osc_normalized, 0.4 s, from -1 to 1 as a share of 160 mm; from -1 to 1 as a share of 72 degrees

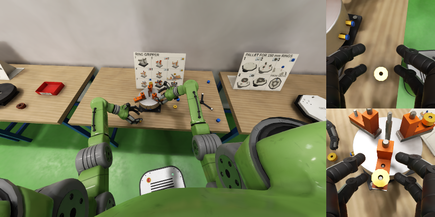R 594 -91 147, 43 62 -66, 82 -57 0, 44, tips 18 -30 147, 18 30 146, -18 30 147, -18 -30 147. L 510 71 72, -6 -75 -66, -100 8 0, 46, tips 18 31 147, 18 -31 147, -18 -31 147, -18 31 147. Base. Camera 103 -15 736, 55 -11 -83, -21 -98 0

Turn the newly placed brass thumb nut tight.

[-0.008, -0.003, 0.107, -0.084, 0.062, 0.000, 0.58, 0.000, 0.068, 0.000, 0.000, -0.066, 0.001, 0.000, -0.062, -0.001, 0.000, 0.065, 0.000, 0.000, 0.000, 0.000, 0.000, 0.000, 0.000, 0.27, 0.000, 0.000, 0.000, 0.000, 0.000, 0.000, 0.000, 0.000, 0.000, 0.000, 0.000, 0.000, 0.000, 0.000, 0.000]
